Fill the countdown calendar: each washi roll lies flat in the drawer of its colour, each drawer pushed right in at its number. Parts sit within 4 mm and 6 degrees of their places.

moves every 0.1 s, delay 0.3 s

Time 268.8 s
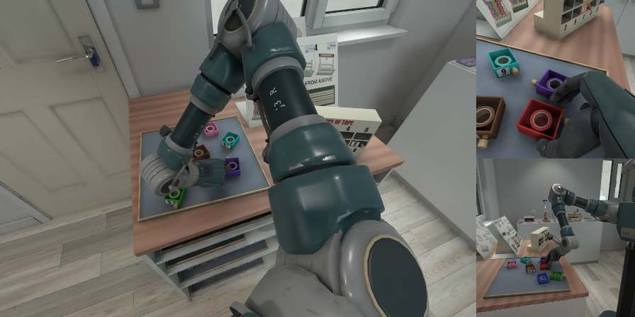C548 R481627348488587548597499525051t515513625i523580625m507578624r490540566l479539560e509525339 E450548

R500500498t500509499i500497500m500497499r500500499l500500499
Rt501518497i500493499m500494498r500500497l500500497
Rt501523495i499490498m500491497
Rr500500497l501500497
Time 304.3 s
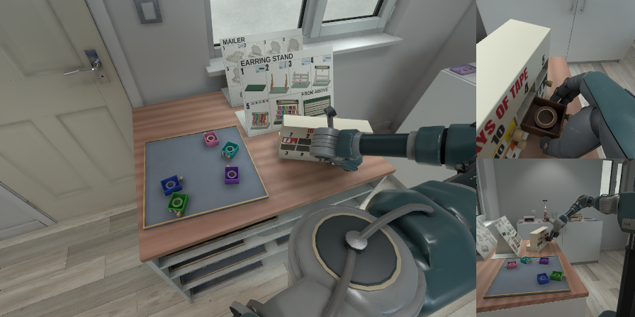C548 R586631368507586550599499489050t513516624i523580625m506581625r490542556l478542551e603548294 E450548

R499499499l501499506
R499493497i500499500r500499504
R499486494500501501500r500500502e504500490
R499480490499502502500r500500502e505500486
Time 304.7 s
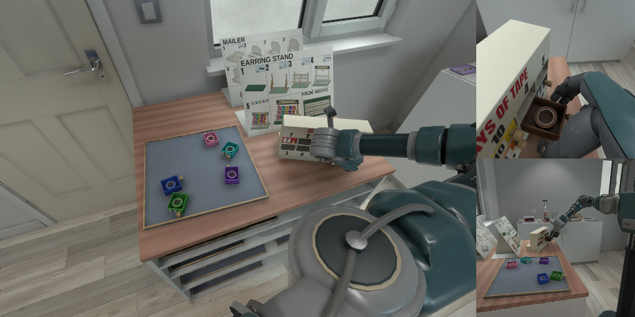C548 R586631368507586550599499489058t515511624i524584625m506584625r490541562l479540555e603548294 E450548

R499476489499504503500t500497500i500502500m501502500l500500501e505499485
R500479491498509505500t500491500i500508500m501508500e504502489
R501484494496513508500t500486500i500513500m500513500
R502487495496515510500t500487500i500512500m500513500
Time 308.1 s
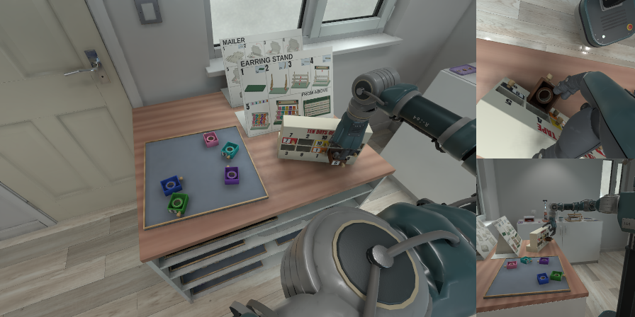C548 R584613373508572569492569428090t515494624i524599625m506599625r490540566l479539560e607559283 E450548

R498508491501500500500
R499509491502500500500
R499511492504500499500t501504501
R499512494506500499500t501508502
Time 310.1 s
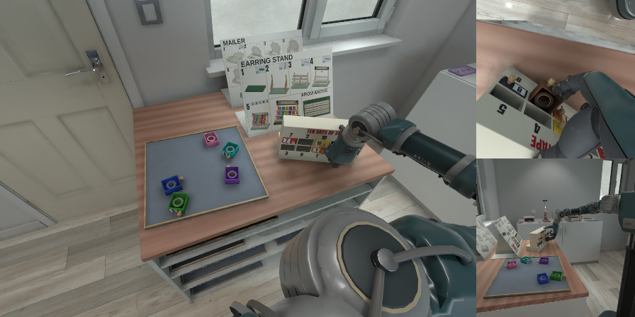C548 R584619373509549587494587452093t515491623i523599625m506599625r490540566l479539560e610564272 E450548

R500494500494500500500t500506502i500495500m500495500
R500492502492500500500t501500500i500496499
R500492505491501500500t501498499i500502499m499501499
R499491507492500501500t501505501i500501501m500499500r500500499l500500499
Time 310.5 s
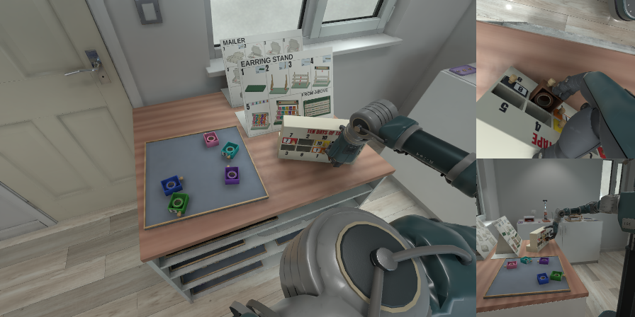C548 R584618373510550586494586450087t514496625i524598626m507598626r490540566l479539560e609563271 E450548

R498493504493500501500t500509501i499497501m500496500r500500498l500500498
R498498500t500500499i500497500m500498500r500500501l500499500
R498503497498500500500t500498498i500499499r500500501l500500501
R498508494t500498500i500501500m500499500e500506498
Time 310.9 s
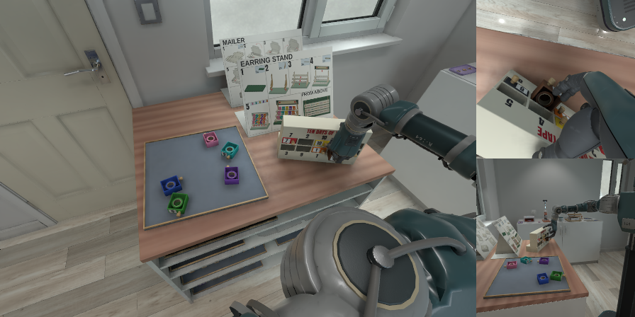C548 R584615374509560579493580440084t515497625i524597625m506595625r490540566l479539559e609560277 E450548

R498510493501500500500t500513501i500494500m500490499r500500498l501501498e501506494
R499511492503500499500t500503500i500500499m500501500r500500501l501500500e501506492
R499513493504500499500t500506500i500502500r500500501e502504489
R499515494506500499500t500510501i500504500r500500501e501505490
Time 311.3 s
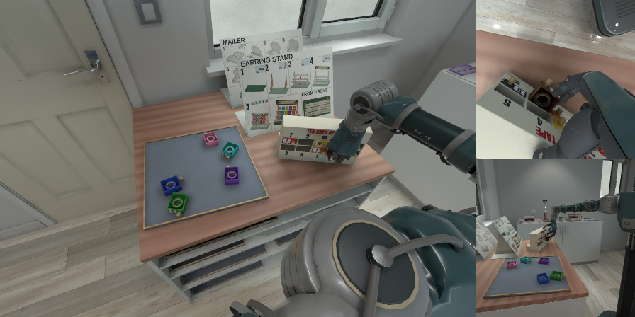C548 R584616373509563577493577437081t515497624i524594626m506593625r490540566l478539559e608560278 E450548

R499515496507500499500t500514501e501507489
R500512499508500499500t499518502
R501509503509501499500t499522502
R501507507511501498500t498524502
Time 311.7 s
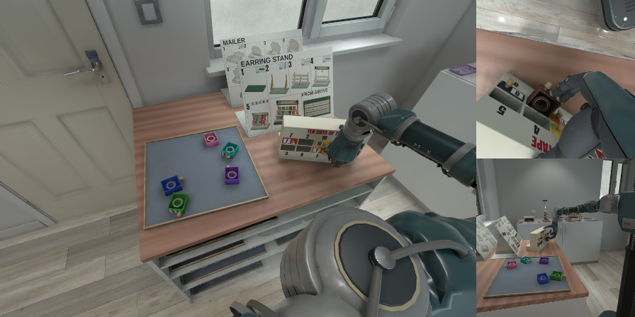C548 R584619372509557582494582444091t516488623i524594626m506593625r490540566l479539559e609562274 E450548

R502507509514500498500t499526501
R502507508516500498500t499526500i500498500m500497500e500507489
R501507508516500498500t499525499m500496500e501501491
R501508507514500498500t499524499m500495501e500501495
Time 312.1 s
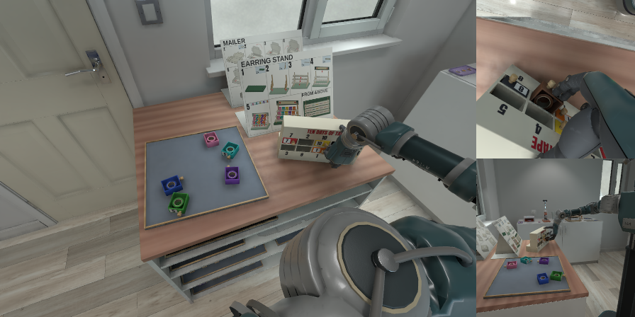C548 R584620374511543589495590457091t516490623i523595625m506597625r490540566l479539559e610565270 E450548

R501508504510500498500t499523499e500501496
R500508502i500498501m500494501e500502498
Rm500493501
Ri501498500m500493501
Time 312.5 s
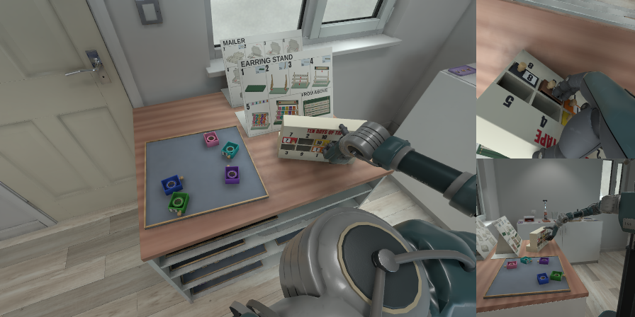C548 R585619378511522597498598478084t515498624i523595625m506597625r490540566l479539559e610566267 E450548

Rt498522499m500492501
hold
Rt498523500m500492501
Rt498522500i500501501
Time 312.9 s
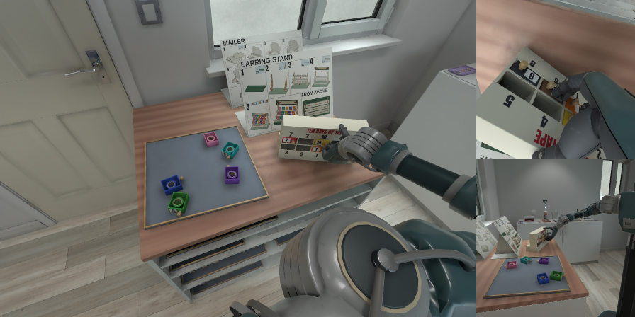C548 R585620379511518598499598482083t516497624i524594626m506596625r490540566l479539559e610566267 E450548

R500504498t497519501i499505500m500496501
R500502497501501500500t497520502m500497501
R500498495500501500500m500498501
R499494492497500500500i500501500m500499500
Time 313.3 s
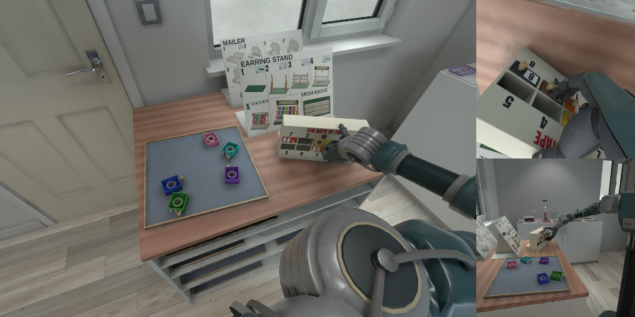C548 R585620379511519598499598481084t515496624i524594626m506595625r490540566l479539559e610566267 E450548

R498492490493500501500
R497491489488500501500t500515501m500503499
R497491491484500501500t501511500m500504499
R498491492483500502500t501507500
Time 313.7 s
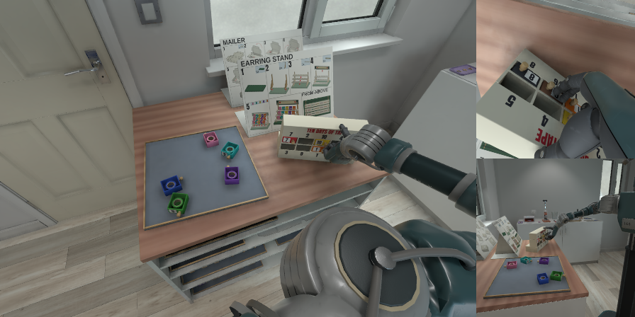C548 R585618376511522597498598478080t513501625i524598625m506593626r490540566l479539559e610563265 E450548

R498490492483500502500t501503500m500502500
R498490493483500502500t502499500
R497491495486500502500t502490500
R497494496490500501500t501487499
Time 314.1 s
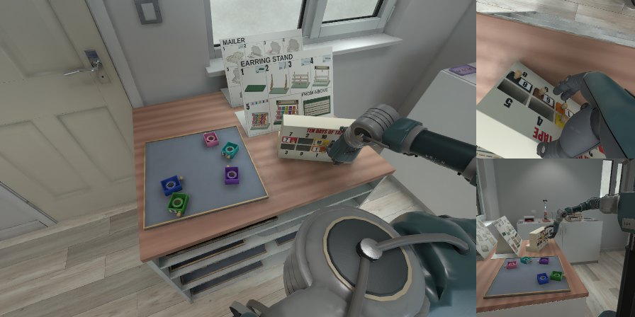C548 R584615372511543590495590457073t513510626i524598625m506597625r490540566l479539559e610553269 E450548

R498496497495500500500t500489499
hold
hold
R499500500500500500500
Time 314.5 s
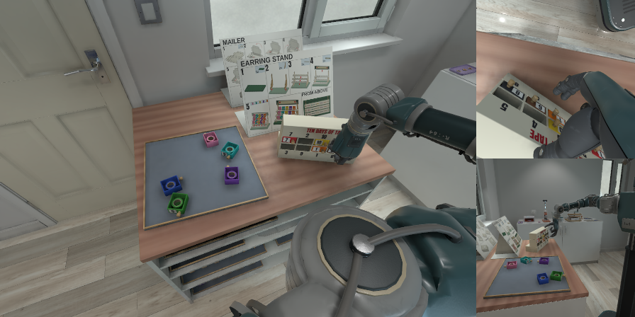C548 R584613370509559580494581442083t515500625i524598625m506598625r490540566l479539559e609547274 E450548

Ri499501500m500498500
Rt500498500i497503500m499483497
Rt500495499i494505499m499457480
Rt500493499i493506499m500453462
Rt501494499m500468459
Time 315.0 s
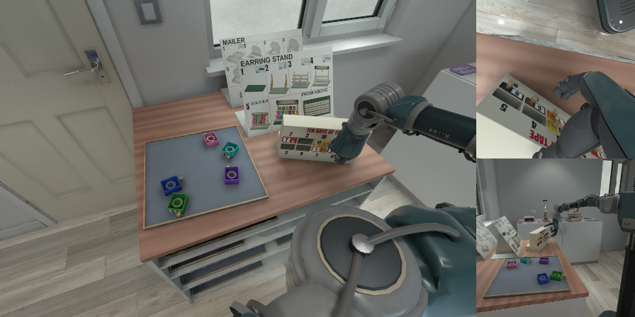C548 R584613370509559580493580441087t515496625i523599625m506596625r490540566l479539559e609547274 E450548

Rm501488471
Rt500499500i499501500
Rm500500494
Rm500500498
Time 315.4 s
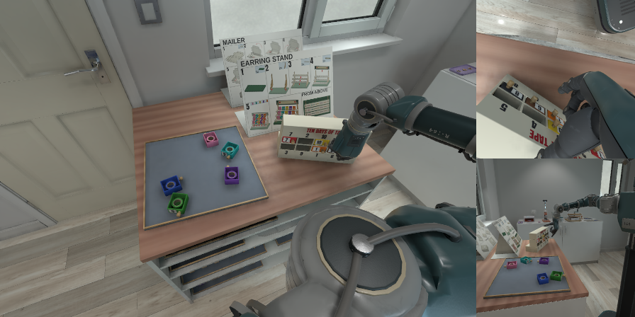C548 R584613370509559580493580441071t515489623i516605624m506545583r490540566l479539559e609547274 E450548

Rt500503501i500497501
R499500500499498499500t500508501i500493501
R500501500497495498500t500513501i500488501e499503506
R501503500494491496500t500513500i500490500
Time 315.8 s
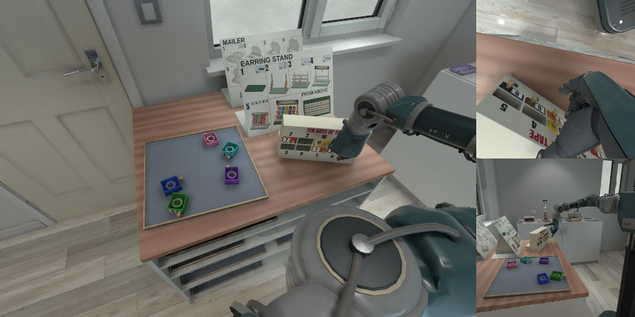C548 R584613370509559580493580441071t515488623i515605624m506544574r490540566l479539559e609547274 E450548

R501504500492487494500t500511500i500494499
R501504501491485493500t500512500i500492499
R501504501491485492500t500514500i500489500
R502505500491485491500t500513500i500489500
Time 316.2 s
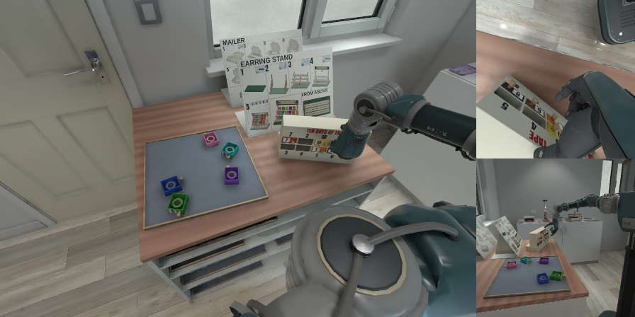C548 R584614370505564577502577436050t515503624i515591626m506544574r490540566l479539559e609547276 E450548

R501508501491485490500t499512500i500488500
R501511503491485490500t498512500i500488500e494497519
R500513505490485489500t497512500i500489500e494499520
R499515506490485488500i499494500
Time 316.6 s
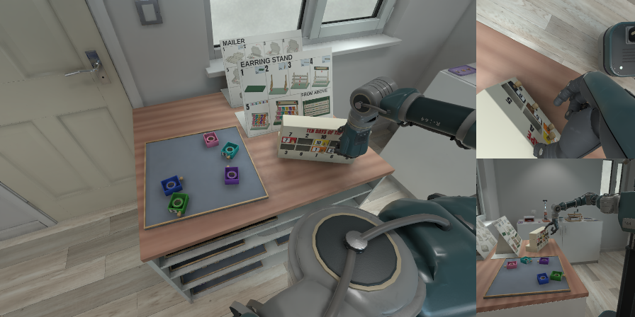C548 R585615370496572569526568431041t518505624i515579626m506544574r490540566l479539559e608544282 E450548

R498517507490485487500i500497500
R497520507489485486500t492508501i500496499
R497522509489485485500t491523500i502484495m500500498r500500498l500500498
R496524510489485485500t490539497i505472488m500500497r500500497l500500497
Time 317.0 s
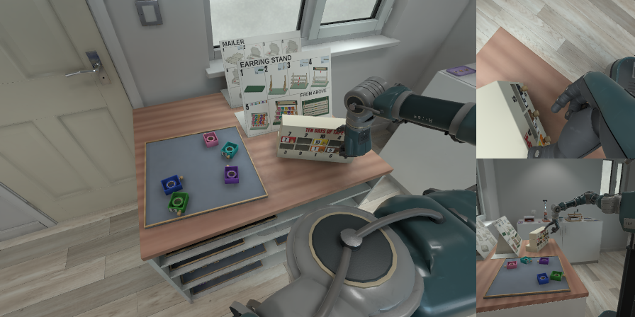C547 R587616371494577564549558435042t524499624i515567626m506543574r490540566l479539559e606542287 E450548

R497525510489485484500t490552493i506468483m500500497r500500497
R499526510489486483500t491548491i504480489m500500497r500500497l501500497
R501509502495486483500t499524491i501496499m500500497r500500497e494498514
R501502493499486485500t495493503i495527511m500500504r500500503l500500503
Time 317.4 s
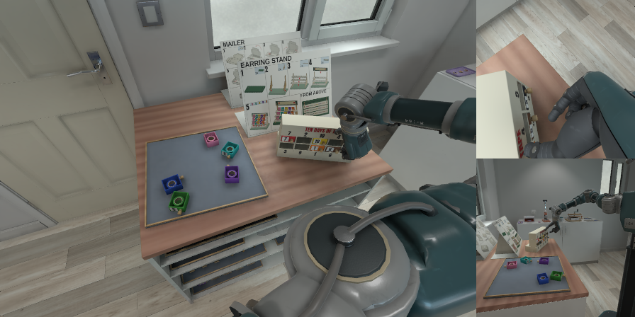C547 R587619371494581559571545445011t522518624i519544617m506544572r490540564l479539557e605539290 E450548

R501502493501487486500t496492503
R501506497502487486500t497494502m500500502r500500502l500500502
R501509499503486486500i499508501m500500501r500500501l500500502
R501509500504486487500r500500501l500500501
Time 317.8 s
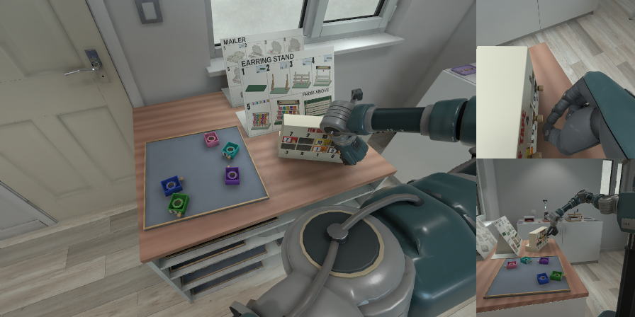C548 R588625370502584554588524460002t516531623i517553622m506543572r490540564l479539557e602538294 E450548

R501508498506487488500
R501506498506490491500
R500504498504492493500
R500502499
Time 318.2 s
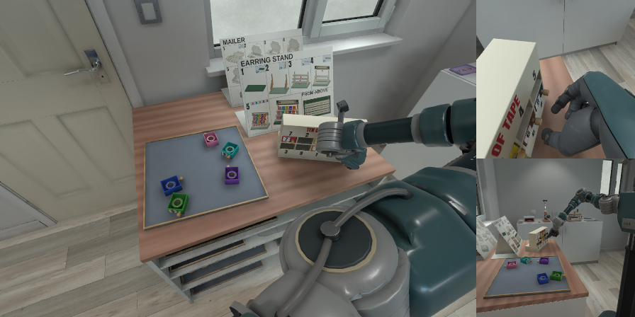C548 R589628370507581559598507479013t515527624i515566625m506544574r490540566l479539559e600536298 E450548

R499501499
hold
hold
hold
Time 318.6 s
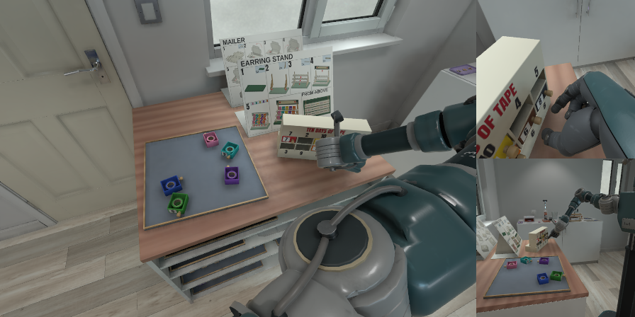C548 R589630370507577563599500489013t515527624i515567625m506544575r490540566l479539560e599536300 E450548

R500500501
R500501503
R500502506
R500502508
R500503509
R499503509501500500500t500503500i500499500
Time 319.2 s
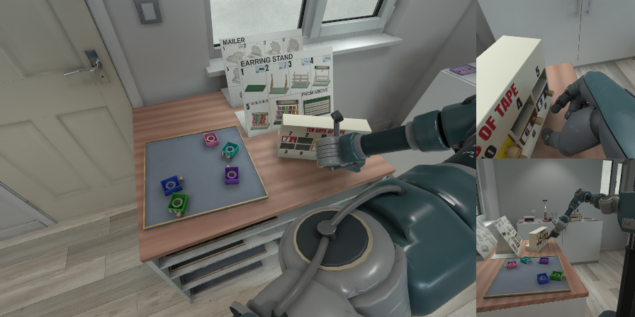C548 R590630370507577563599500489013t515527624i515567625m506544575r490540566l479539560e599536300 E450548

R499502507t500505500i500496500
R499501504
Rt500504500i500496500
Rt500504500i500496500
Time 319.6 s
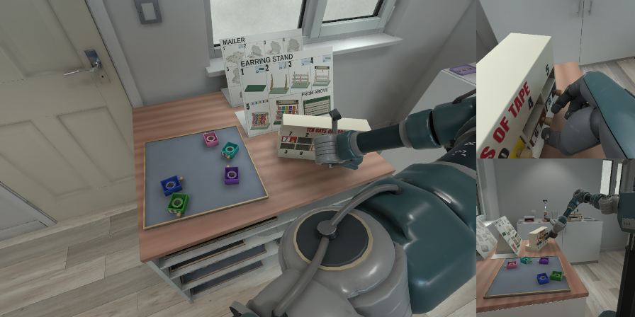C548 R590632374507577564599500488011t515529624i515566625m506544575r490540566l479539560e598538302 E450548

Rt500504500i500496500
Rt500504500i500496500
R500500499t500499500i500496500
Ri501495500
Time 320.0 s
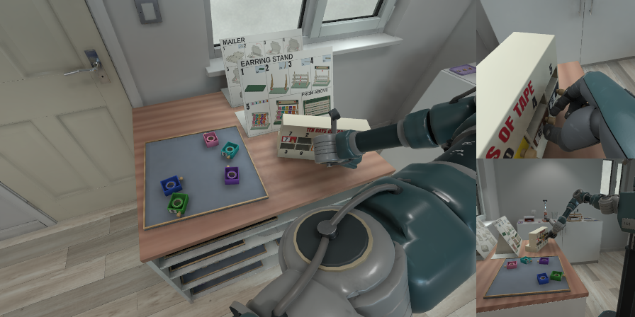C548 R590632375507577564599500488004t515534624i515561625m506543574r490540566l479539560e597538303 E450548

Rt501507498i501494498m500500499
Rt502519494i503486494m500500497r500500498l500500498
Rt503529488i504477488r500500497l501500497
Rt503529487i504476488m500500497r500500497
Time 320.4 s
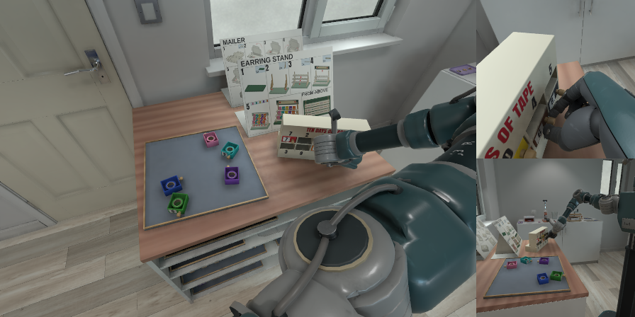C548 R590632375507577564599500488002t515533625i516557626m506543574r490540566l479539560e597538303 E450548

Ri504475488m500500497r500500497l501501497
Rt503527488m500500497r500500497
R499499498m500500497r500500497l500500498
R499499496m500500497r500500497l500500498
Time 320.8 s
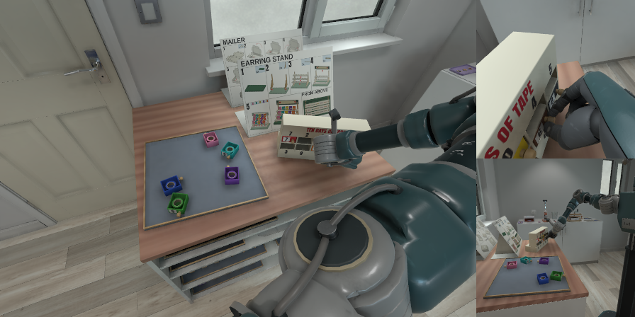C548 R590632375507577564599500488000t516537624i517557625m506544571r490540563l479539557e597538303 E450548

R499500495e501503499
R499500494m500500497r500501498l500501498e501503499
R499499493e501501498
R499499493m500500497r499501498l500501498
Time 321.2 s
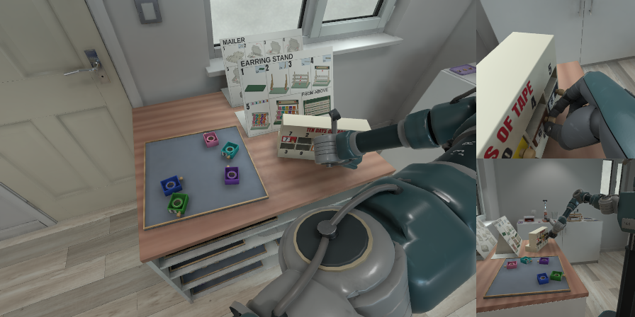C548 R590632375507577564599500488000t515537624i516557625m506544567r490540559l479540554e597538303 E450548

R498499493
R499500493
R499500493m500501499r500502499l500501499
R499499493
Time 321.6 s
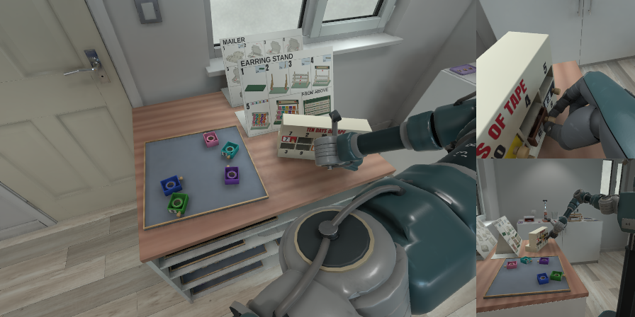C548 R589632373507577564599500488000t515537624i516557625m506544564r490541557l479541552e598538302 E450548

R499499493
R499499493
R499499494
R499500495
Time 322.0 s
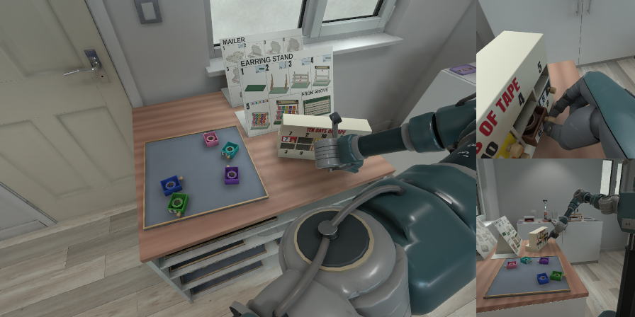C548 R589632371507577564599500488000t515537624i516557625m506545563r490543556l478542550e598538301 E450548

R499500496
hold
hold
hold
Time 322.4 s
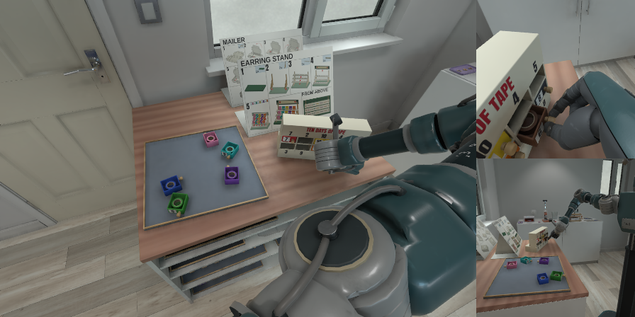C548 R589632369507577564599500488000t515537624i516557625m506545563r490543556l478542550e598537301 E450548

hold
R499499497
R499499495
R499499494
R499500493
R499500493
R499500493
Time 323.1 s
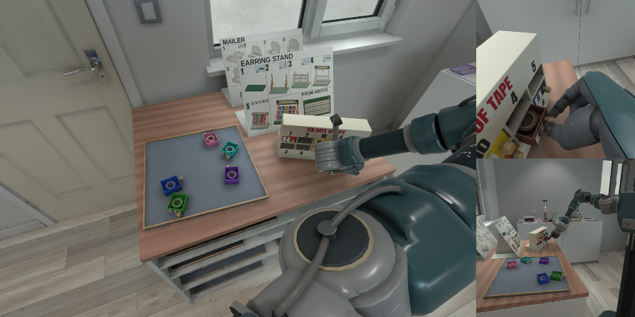C548 R589632369507577564599500488000t515537624i516557625m506545563r490543556l478542550e598537300 E450548

R499499493
R499499492
R499499492
R499500493
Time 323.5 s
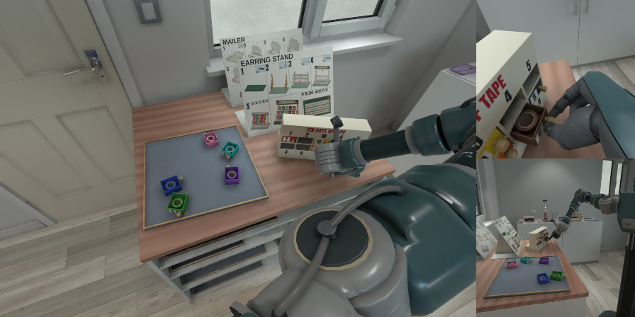C548 R589632367507577564599500488000t515537624i516557625m506545563r490543556l478542550e599536300 E450548

R499500494
R499499494
hold
hold
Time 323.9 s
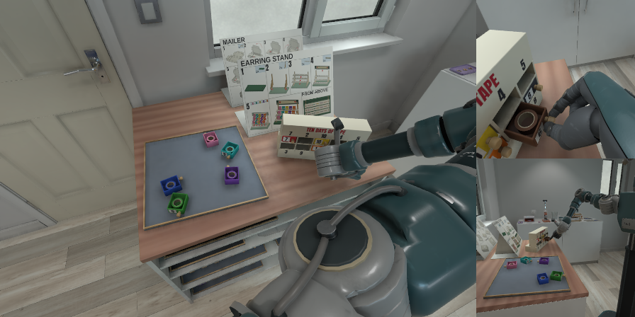C548 R588632364507577564599500488000t515537624i516557625m506545563r490543556l478542550e599536299 E450548

hold
Rt502521492i503481492
Rt501507498i501493498
Rt500499500i500501500
Rt500499500i500501500
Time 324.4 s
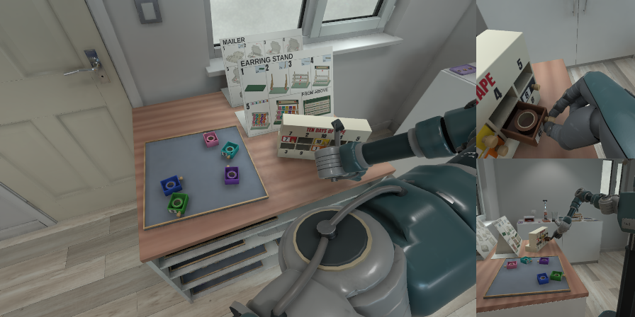C548 R588632363507577564599500489000t515537624i516557625m506545563r490543556l478542550e599536299 E450548

Rt500499500i500502500
Rt500498500i500502500
Rt500495500i499505500m500500502r500499501l500499501
Rt500493500i499506500r500497503l501497503
Rt500495500m500499507r500498506l500499504
Ri500503500m500499504r500499504l501498504
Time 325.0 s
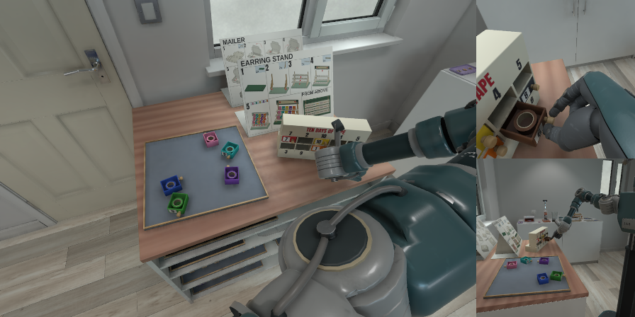C548 R588632363507577564599500488005t515533624i516560625m506545563r490543556l478542550e599535299 E450548

Rm500499506r500500503l501499505
Rm500500505r500500502
R499499499m500500505r500500502l500501503
R499497496r500500502l500500502
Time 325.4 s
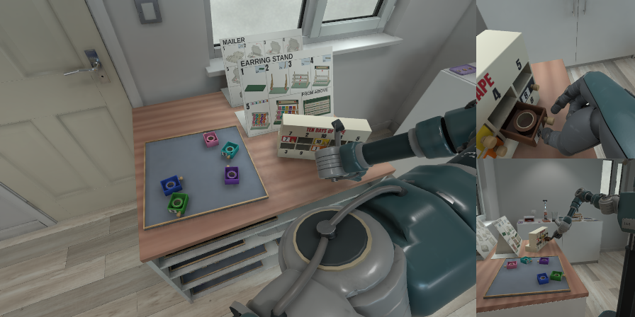C548 R588632363507577564599500488013t515527624i515566625m506544569r490540561l479539555e599535299 E450548

R497495493r500500502
R492491491r500500502
R484489491r500500502
R469490497e498509508
